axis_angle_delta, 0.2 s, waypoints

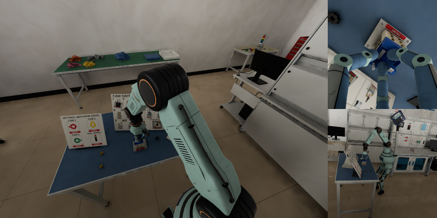R 480 64 95, 0 0 -100, 23 97 0, 17, tips 0 -17 146, 15 9 145, -13 8 146. Base. Camera 41 164 748, 61 -41 -68, -56 -83 0

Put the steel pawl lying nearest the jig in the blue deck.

position: 0.0 0.0 0.7; gripper: 2.2; thumb: 0.0 -0.2 0.0; index: 0.3 0.2 0.1; middle: -0.3 0.1 0.0
base: 0.0 0.0 0.0
